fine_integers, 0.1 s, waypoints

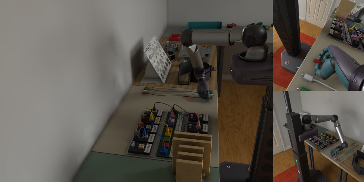R 247 -230 4, -34 -1 -94, -2 100 -1, 5, tips 17 30 106, 19 54 107, 6 44 67, -10 41 60, -21 40 54. Base. Camera 279 1360 885, 25 -85 -46, -97 -25 -6
24664,-23035,424,250,-27926,135,468,1748,2956,10629,1881,5445,10741,605,4404,6732,-958,4062,5962,-2126,3995,5369,0,0,0

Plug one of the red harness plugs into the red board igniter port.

24744,-21532,5720,257,-27926,132,239,1741,3038,10580,1891,5198,10638,602,4399,6571,-966,4055,5945,-2119,4080,5334,-93,0,-1
